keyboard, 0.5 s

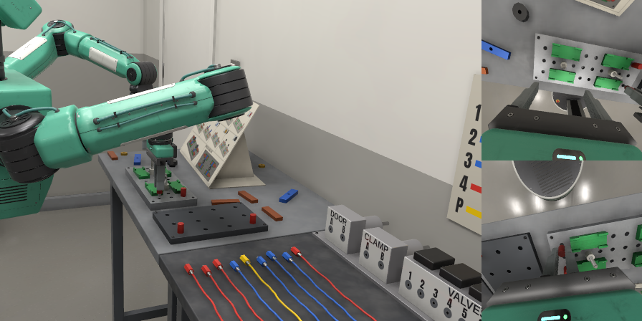R -199 485 1335, 0 100 0, -40 0 91, 14. L -285 415 1528, 0 100 0, 41 0 -91, 92. Base. Camera 549, 2 29 96, 100 -6 0

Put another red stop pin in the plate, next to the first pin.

R> d1 f8 x7
